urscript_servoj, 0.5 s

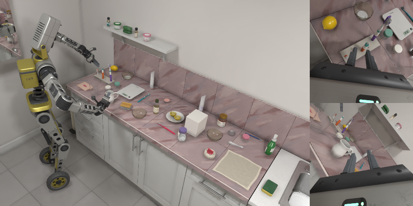R joints 38 87 -74 101 31 46 154, 442 -309 171, 64 76 1, 32 -28 90, 34. L joints 108 58 -122 107 -113 37 43, 549 232 158, 61 -23 -76, -35 -94 0, 26. Torso joints 468. Base. Camera -152 -1943 1325, 44 69 -57, 87 -49 8
servoj([0.6601, 1.5113, -1.2837, 1.7573, 0.5330, 0.8088, 2.6833]) # right
rq_move(177) # right
servoj([1.8928, 1.0052, -2.1314, 1.8744, -1.9710, 0.6463, 0.7496]) # left
rq_move(195) # left
set_torso([0.468])
set_base([0.000, 0.000, 0.0000])

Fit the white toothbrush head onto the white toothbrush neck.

servoj([0.6599, 1.5105, -1.2839, 1.7560, 0.5331, 0.8093, 2.6824]) # right
servoj([1.7888, 1.0939, -2.0655, 1.6803, -1.3080, 0.5712, -0.2866]) # left
set_base([0.000, 0.000, -0.0001])
